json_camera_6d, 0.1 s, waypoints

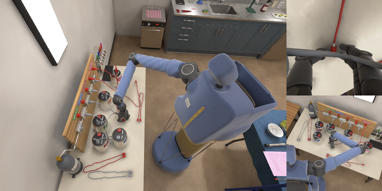R -208 254 1560, -6 57 82, 77 -49 40, 27, tips 0 -25 177, 15 24 178, -15 24 178. Base. Camera 1460, 6 -57 -82
{"arm": {"position": [-0.208, 0.254, 1.560], "rotation": [-0.634, -0.653, 0.414, 0.772, -0.494, 0.401], "gripper": 0.027, "thumb": [0.000, -0.025, 0.177], "index": [0.015, 0.024, 0.178], "middle": [-0.015, 0.024, 0.178]}, "base": [0.000, 0.000, 0.000]}

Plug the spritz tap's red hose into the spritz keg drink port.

{"arm": {"position": [-0.216, 0.250, 1.562], "rotation": [-0.626, -0.659, 0.417, 0.778, -0.489, 0.395], "gripper": 0.027, "thumb": [0.000, -0.026, 0.176], "index": [0.015, 0.025, 0.178], "middle": [-0.015, 0.024, 0.178]}, "base": [0.000, 0.000, 0.000]}
